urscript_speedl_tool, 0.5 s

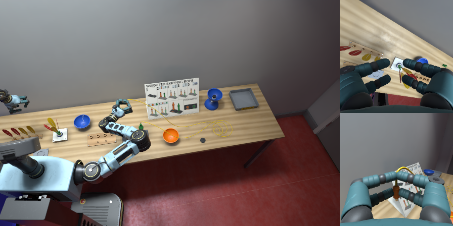R -220 1186 858, 55 -7 83, 84 0 -55, 0, tips 19 -5 109, 19 7 110, -19 11 108, -19 -12 108. L -906 1240 827, 11 96 25, 79 -24 57, 21, tips 19 18 109, 19 -19 109, -19 -19 109, -19 18 109. Base. Camera 1541, 4 84 54, 100 -4 0

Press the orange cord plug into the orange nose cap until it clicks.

speedl(in_tool([-0.003, 0.005, 0.005, 0.00, 0.00, 0.00]), a=5) # right
rq_move(255) # right
set_thumb([0.000, 0.000, 0.000]) # right
set_index([0.000, 0.000, 0.000]) # right
set_middle([0.000, 0.000, 0.000]) # right
set_ring([0.000, 0.000, 0.000]) # right
speedl(in_tool([-0.002, 0.006, 0.000, 0.00, 0.00, 0.00]), a=5) # left
rq_move(207) # left
set_thumb([0.000, 0.000, 0.000]) # left
set_index([0.000, 0.000, 0.000]) # left
set_middle([0.000, 0.000, 0.000]) # left
set_ring([0.000, 0.000, 0.000]) # left
set_base([-0.006, 0.030, 0.000])
